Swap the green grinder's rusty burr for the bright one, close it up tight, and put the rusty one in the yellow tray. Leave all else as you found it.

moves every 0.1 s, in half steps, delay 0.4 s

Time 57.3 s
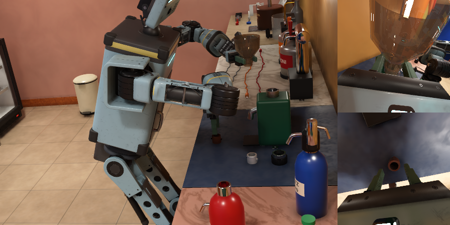C523 R520717684500600501479501402056e525655607 L567656713533500405405499467044e508643829

R502394501500506500500
R503394499500504500500
R508396488500504500500
R515404471499506502500
R530428446499506502500e477460455
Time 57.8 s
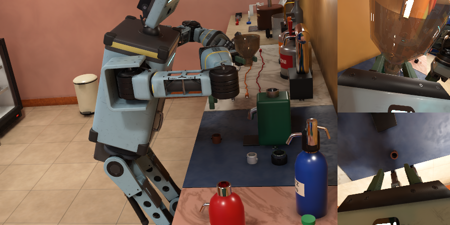C523 R520688684500600500474500403056e527638606 L567656713533500405405499467044e508643829

R543456425500504500500e463458432
R551480411500504500500e458476422
R551494407498506499500
R551502405498506499500
R553504406498506499500
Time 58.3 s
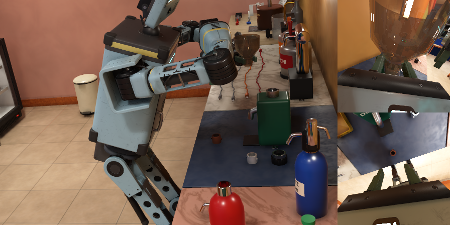C523 R523662678499600500469500405056e523624601 L567656713533500405405499467044e508643829

R553506406
R550510409498504499500e459498451
R545532418498506499500e460498456
R539556431501506498500e468520463
R523584455500506500500
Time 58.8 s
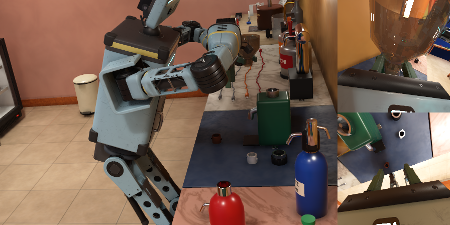C523 R537659653499600500465500406056e513624582 L567656713533500405405499467044e508643829

R510598480498506499500
R501606496498504499500
R497606501500504500500
R497606501500506500500
R500606500499506497500
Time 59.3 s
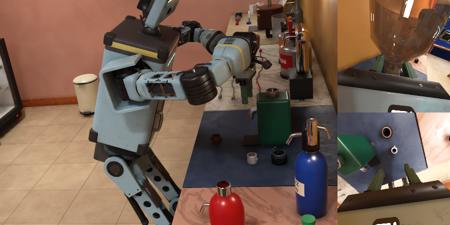C523 R548671633499600501460500408056e504629571 L567657713533501405405499467044e508643829

R498604499499504497500
R498598499500504500500
R497580501500504500500
R497556501
R500528500
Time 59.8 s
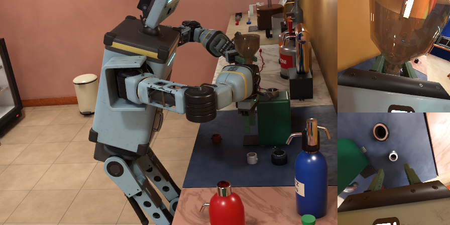C523 R549700633500600500456500410056e504643570 L567656713533500405405499467044e508643829

R500510500
hold
hold
hold
R502518501
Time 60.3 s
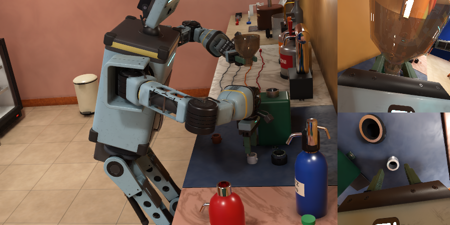C523 R548718633500600500454500411056e503653571 L567656713533500405405499467044e508643829

R504536501
R502542501
R501534503
R500520500
hold
hold
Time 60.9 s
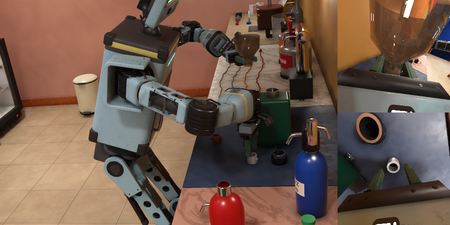C523 R549722633500600500454500411056e504655572 L567656713533500405405499467044e508643829

R500500500502500501460
R500500500502500501460
R500500500500500500460
R499498502500500500460
Re503492499
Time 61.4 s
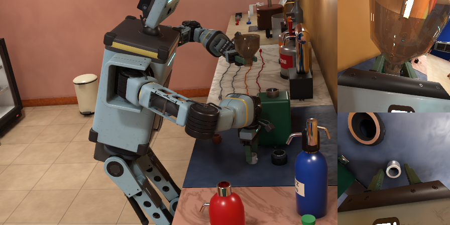C523 R549727633500600500454500411056e504657573 L567656713533500405405499467044e508643829

hold
hold
hold
R500474500
R502446501
